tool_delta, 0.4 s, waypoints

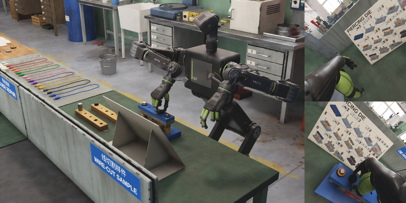R 24 793 1673, 0 100 0, -77 0 -64, 20, tips 15 22 124, 15 71 126, 6 43 71, -10 40 63, -22 40 56. L 238 730 1406, 0 100 0, 77 0 63, 68, tips 15 -5 124, 24 -88 126, 6 -89 125, -10 -40 66, -21 -39 59. Base. Camera 939, -1 41 91, 100 3 0

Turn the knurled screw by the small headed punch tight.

R500499500500501412499t500500500i500501500m500501502r500500503l500500504 L500500500500500500499t500501500i500499500m500500500r500500500l500500500 B500500500
